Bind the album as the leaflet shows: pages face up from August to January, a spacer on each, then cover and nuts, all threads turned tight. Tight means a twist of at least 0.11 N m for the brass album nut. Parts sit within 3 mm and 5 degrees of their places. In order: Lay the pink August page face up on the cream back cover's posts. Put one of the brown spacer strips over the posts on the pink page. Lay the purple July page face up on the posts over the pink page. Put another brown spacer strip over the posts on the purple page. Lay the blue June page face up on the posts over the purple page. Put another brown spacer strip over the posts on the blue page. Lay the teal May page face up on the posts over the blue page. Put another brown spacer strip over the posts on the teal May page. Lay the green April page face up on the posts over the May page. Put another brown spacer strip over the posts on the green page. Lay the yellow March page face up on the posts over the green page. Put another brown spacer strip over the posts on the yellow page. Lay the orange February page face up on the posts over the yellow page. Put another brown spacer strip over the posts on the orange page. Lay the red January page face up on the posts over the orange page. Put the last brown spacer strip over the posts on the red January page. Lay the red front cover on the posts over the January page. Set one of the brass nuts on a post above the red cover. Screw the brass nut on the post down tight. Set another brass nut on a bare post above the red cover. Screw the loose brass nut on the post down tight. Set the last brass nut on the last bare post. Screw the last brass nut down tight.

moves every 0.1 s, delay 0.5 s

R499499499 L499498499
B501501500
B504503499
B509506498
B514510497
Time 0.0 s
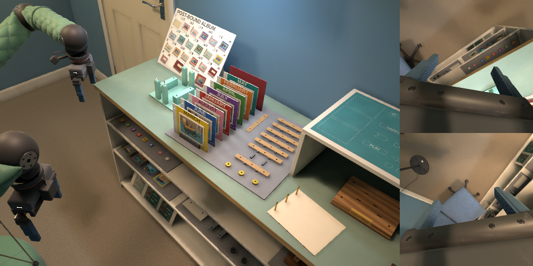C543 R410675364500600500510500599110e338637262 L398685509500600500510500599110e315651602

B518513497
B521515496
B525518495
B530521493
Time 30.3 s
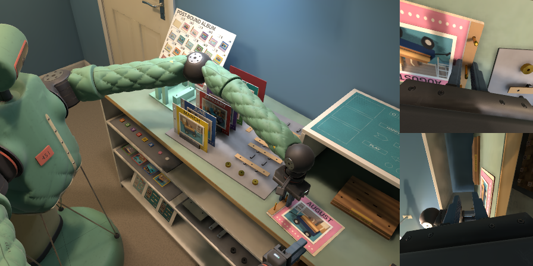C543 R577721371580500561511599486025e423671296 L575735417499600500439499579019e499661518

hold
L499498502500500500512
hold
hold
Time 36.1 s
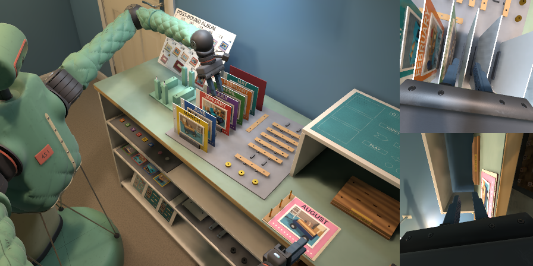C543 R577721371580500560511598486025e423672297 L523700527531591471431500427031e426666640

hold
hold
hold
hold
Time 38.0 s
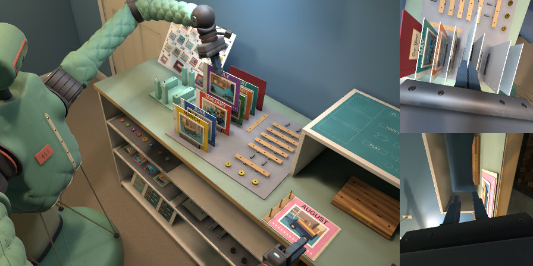C543 R577720371580500560511598486025e423671297 L523673527531591472432500427001e428655636

R493475525509495493500 L529502453487500509500e539492467
R492470531511493492500 L528502452487500509500e539494465
R491467534513492491500 L529502451486499509500e541499463
R491467534514492490500 L530503452486499510500e541505463
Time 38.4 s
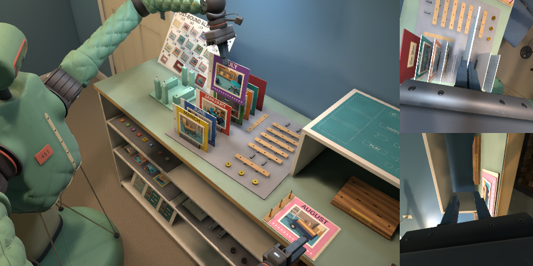C543 R577720372579499561511599487031e423672297 L530660516523590463432488427001e437645628

R491467534514493490500 L530502453486499510500e541509462
R491467534514492490500 L530502452486499509500e542511459
R491467534514492490500 L530502452486499509500e540514458
R491469532513493491500 L530501452486499509500
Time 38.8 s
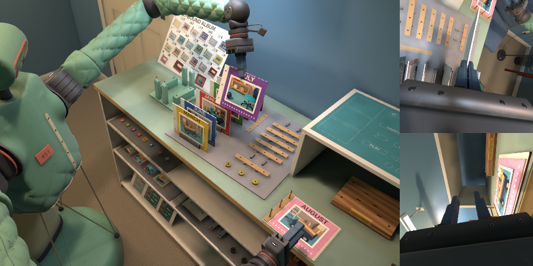C543 R576711382574485565520598500031e425674298 L543661496511584447436464432001e451641615

R492473526512494492500 L529501454487499509500
R493479519509495494500 L528501456488499509500
R495486512506497496500 L526501459488500508500
R497492505 L519500469491500506500
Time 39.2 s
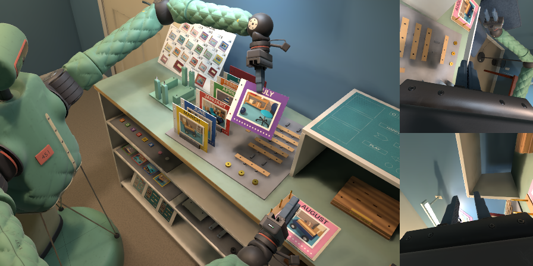C543 R573698396563463568532592521031e431679302 L556663476499573432444443440001e465643601

L511499481494499504500
L503497492
hold
L498497499
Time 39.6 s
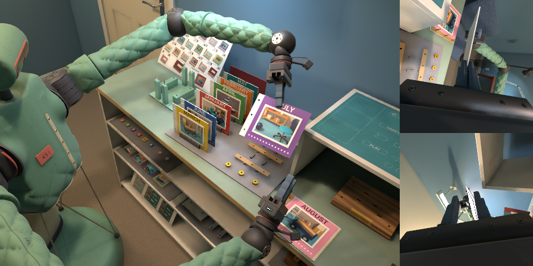C543 R570688407552445566539583539031e437683307 L568664456490559420454426451001e479649584

hold
hold
hold
R498499499
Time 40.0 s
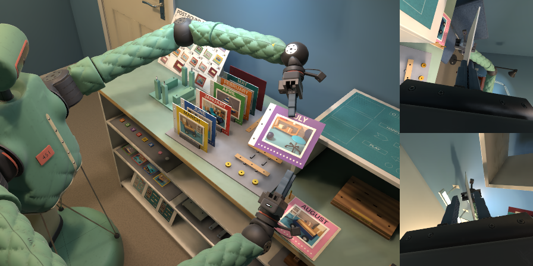C543 R570686409550443565540582541031e438684308 L574665447487550415460418458001e485654576

hold
hold
R499498499
hold
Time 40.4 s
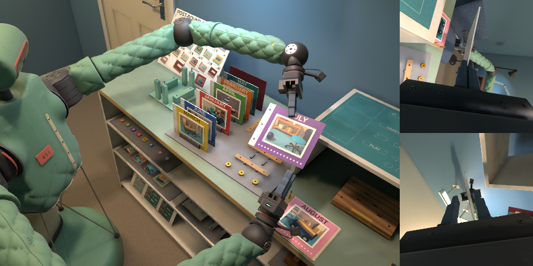C543 R570686409550443565540582541031e438684308 L574665447487550415460419458001e485654576

hold
R501496503e508500509
R505492507500499500500e511498513
R508487512e516498518 Le505503491
R511484516e516499519
R509485515e515499518
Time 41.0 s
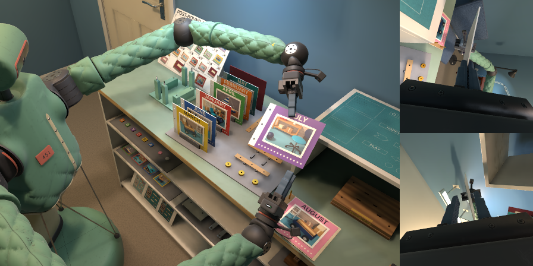C543 R570686408550443565540582541031e437684308 L574665447487550415460419458001e485654576

R506489510e514502516
R502494505501500500500e509503511
hold
hold
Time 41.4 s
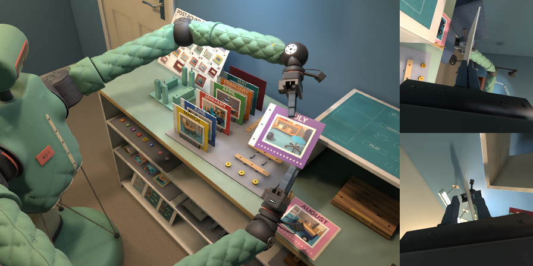C543 R573683412550443565540582541031e440682311 L574665447487550414460418458001e485654576

R499498499500500500469
hold
hold
hold
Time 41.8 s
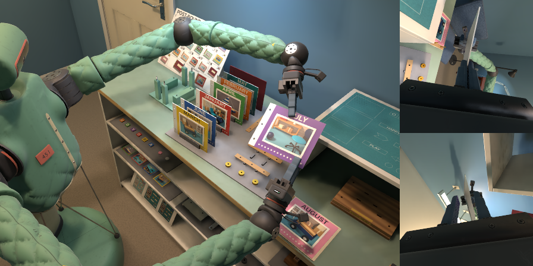C543 R576680416550443565540582542031e443680315 L574665447487550414460419458001e485653576

hold
hold
hold
hold
hold
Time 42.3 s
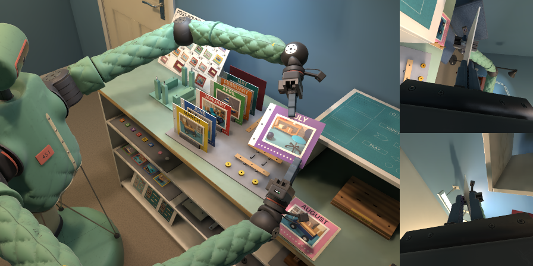C543 R576680416550443565540582542003e443680315 L574665447487550414460419458001e485653576

hold
R498497499
hold
hold
R498498499
hold
L499499499500500500530
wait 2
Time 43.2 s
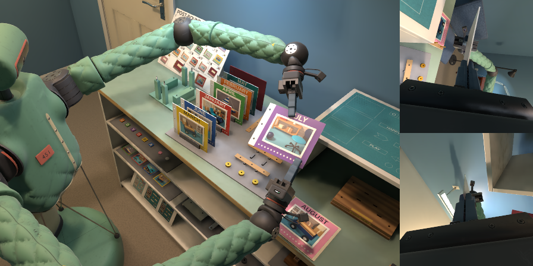C543 R576680416550443565540582542001e443680315 L574665447487550414460418459001e485653576

hold
hold
hold
L499497501
L499495505
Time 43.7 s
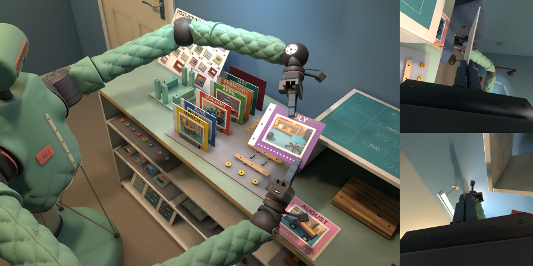C543 R576680416550443565540582541001e443680314 L574665447487549414460418459016e485654576

R499499498 L500493512501500499500
R500502495499501500500 L503495524504501499500
R502506489497502502500 L506501535507502498500
R506514480493503504500 L509517536512503497500
R509521471490503506500 L510531533517504495500e504496489
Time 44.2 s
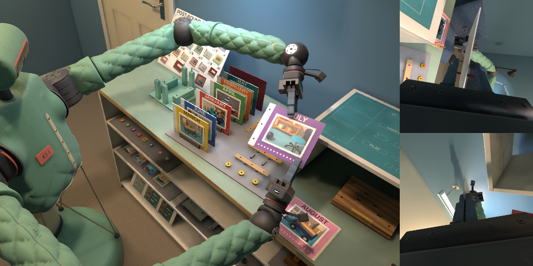C543 R576680416550443565540582542001e443680314 L574665447487550414460418459031e485654576

R512527464488504508500 L510537529519504495500e506495485
R513529458487505509500 L511538530519504495500e507497484
R512531459487506509500 L510538531519504495500
R513530459487506509500 L510538532519504495500
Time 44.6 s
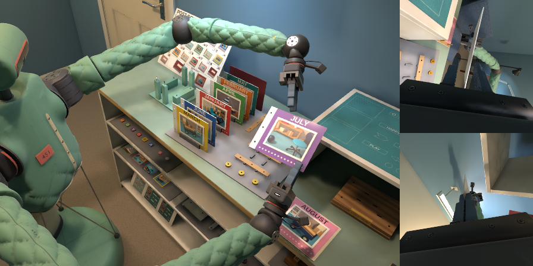C543 R577682413552446566539584538001e442680313 L577665458487556418457422454031e483653578

R513531458486505509500 L511537532519504495500
R513530459486505509500 L511537531519505495500
R512528462487505509500 L511536531519505495500
R510524466489505508500 L511536532518504495500e509501481
